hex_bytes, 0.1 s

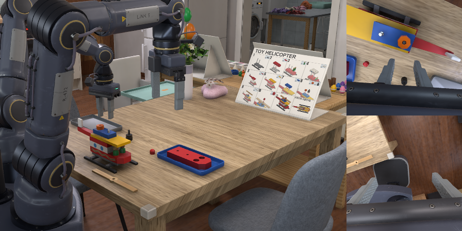R -17 335 1125, 0 100 0, 50 0 -87, 110. L -249 535 1594, 0 100 1, -85 0 52, 38. Base. Camera 693, 0 32 95, 100 0 0

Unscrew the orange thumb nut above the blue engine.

8008008008008008000008357EC7F381080C9EEA87800800800
